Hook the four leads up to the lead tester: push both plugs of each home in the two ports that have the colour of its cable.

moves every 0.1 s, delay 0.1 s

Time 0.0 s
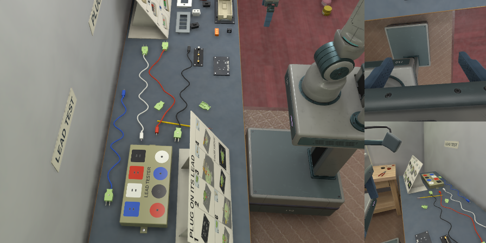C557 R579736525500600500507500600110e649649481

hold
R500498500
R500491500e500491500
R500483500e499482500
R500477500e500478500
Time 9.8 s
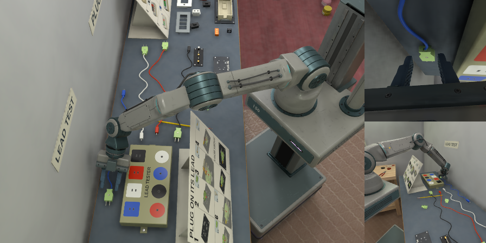C557 R432802375480575437598514485041e513701407

R499508499
hold
R500501500
R500500500501500500460
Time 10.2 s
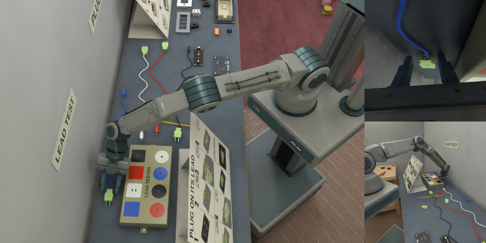C557 R432805375480575437598514485041e512705407

hold
hold
hold
hold
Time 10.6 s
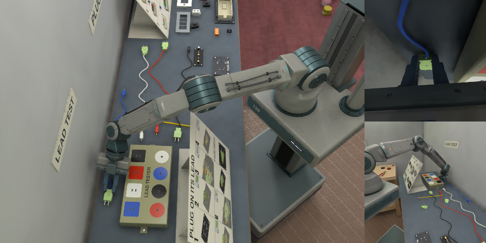C557 R432805375480576438598514485020e512705407

R500499500
R500497500500500501500
R501491499500498503500
R502485498500495505500
R503480497500492507500e505486496
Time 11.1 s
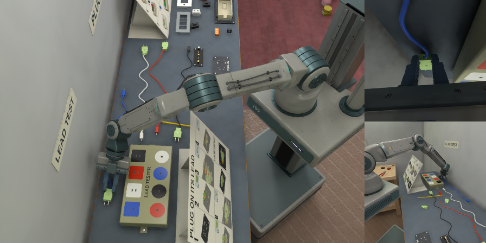C557 R432802375479575437598517487020e513703407

R503478497500492508500
R502482498500493507500
R501488499500495504500
R501495499
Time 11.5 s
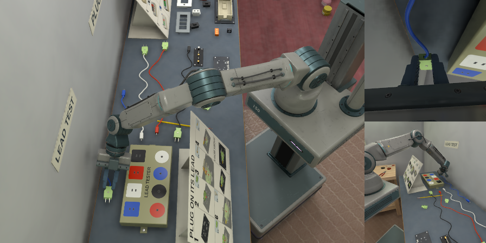C557 R433794374478573435596527498020e515697406

R500498500
hold
hold
R500499500500499502500
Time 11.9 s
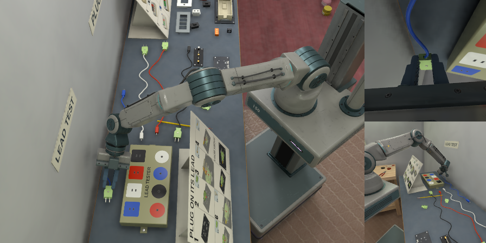C557 R433793374478573435596528499020e515696406

R502497500500497504500
R504494500501494507500
R505492501501492510500
R506489502501490513500
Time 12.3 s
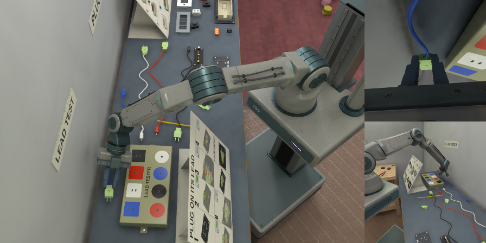C557 R434792374477572434593535505020e515694406

R507488503502488514500
R507487502502488514500
R508487501501488515500
R508488501501488515500
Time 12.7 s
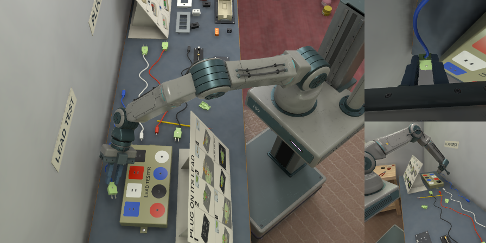C557 R437786375474568432582553521020e517688407

R508488502502488514500
R507487502502487514500
R507487501502487515500e505491499
R508488501501488515500
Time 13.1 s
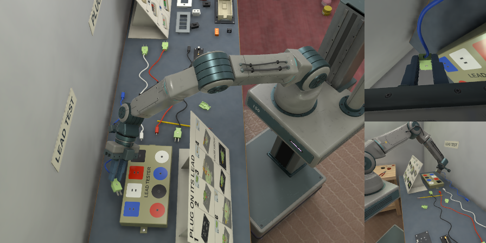C557 R441781375472564428563569537020e519683408

R509488500501488515500
R508487500501488515500
R508487500502488515500
R509488500502488515500
